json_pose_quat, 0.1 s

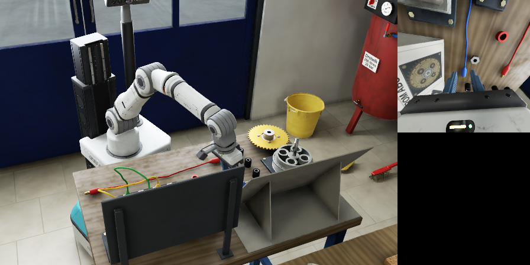R 692 19 94, 3 22 -98, -99 11 0, 31. Base. Camera 1393 -790 1030, -59 55 -59, 67 74 3
{"arm": {"position": [0.692, 0.019, 0.094], "rotation": [0.083, -0.664, 0.740, 0.071], "gripper": 0.031}, "base": [0.000, 0.000, 0.000]}

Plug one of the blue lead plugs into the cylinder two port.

{"arm": {"position": [0.697, 0.046, 0.071], "rotation": [0.143, -0.637, 0.749, 0.118]}}
